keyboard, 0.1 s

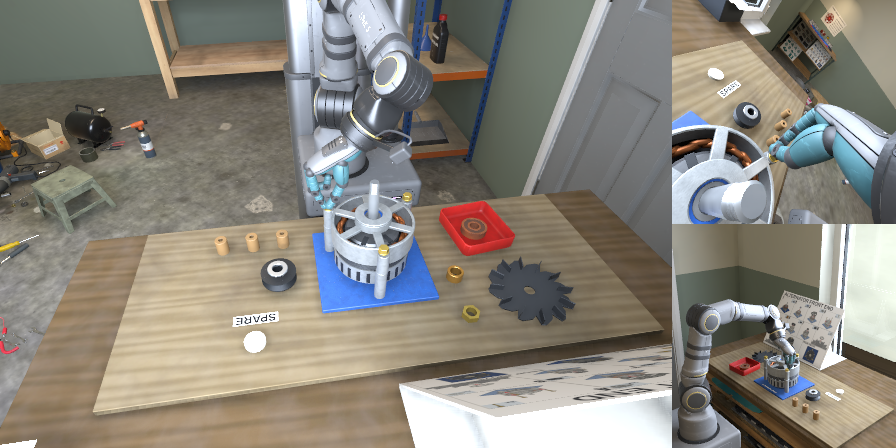R -20 394 493, -1 100 -1, -100 -1 -6, 0, tips 17 36 103, 14 44 105, 5 37 57. Base. Camera 527, -1 67 74, 100 1 0

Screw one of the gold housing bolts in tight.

> f1 w1 i1 q2 thumb 0 -2 1 index -1 4 1 middle 0 1 1
